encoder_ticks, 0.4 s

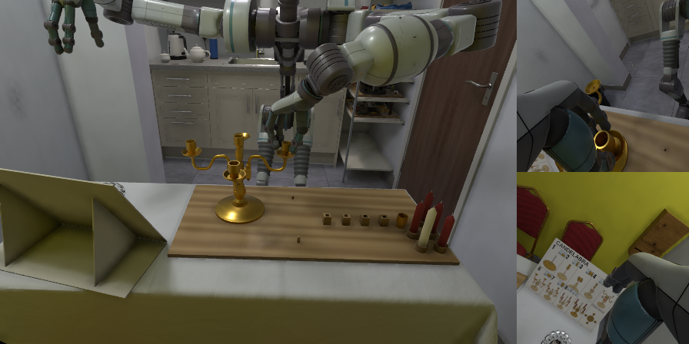R joints 32 97 14 114 89 -72 26, 605 -509 484, 0 0 -100, 100 0 0, 119, tips 21 -14 152, 30 130 154, 6 130 155. L joints 122 41 -104 104 129 -64 -77, 605 50 235, 1 -3 -100, 58 82 -2, 31, tips 21 -34 153, 35 -87 154, 9 -84 154. Torso joints 455. Base. Camera 1419 96 565, -88 -14 -46, -16 99 1
2416,3150,2205,3341,3059,1223,2348,119,21,-14,152,30,130,154,6,130,155,3433,2520,859,3228,3519,1321,1174,31,21,-34,153,35,-87,154,9,-84,154,455,0,0,2048

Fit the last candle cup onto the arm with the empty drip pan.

2418,3148,2205,3342,3058,1221,2348,119,21,-14,152,30,130,154,6,130,155,3455,2527,865,3233,3533,1308,1186,44,21,-26,153,34,-91,155,9,-90,154,455,0,0,2048
